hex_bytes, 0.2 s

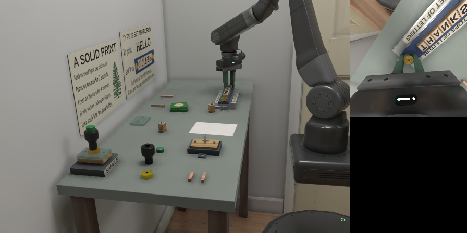R 220 400 1501, 0 100 0, -83 0 -55, 25. Base. Camera 441, -2 33 94, 100 6 0

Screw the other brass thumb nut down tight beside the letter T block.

800800800801802811D19800800800
